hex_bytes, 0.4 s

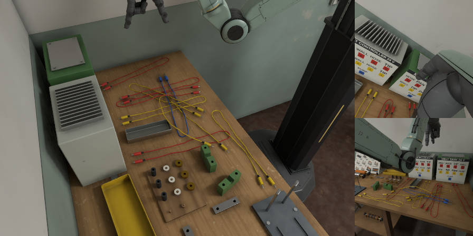R -110 423 822, 0 100 0, -97 0 -26, 81, tips 20 -13 147, 20 121 150, 8 53 90, -13 49 80. Base. Camera 827, 0 74 67, 100 1 0

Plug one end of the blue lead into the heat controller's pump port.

8008008008008008004D5800800800800800800800800800800800800BCC7D16BC
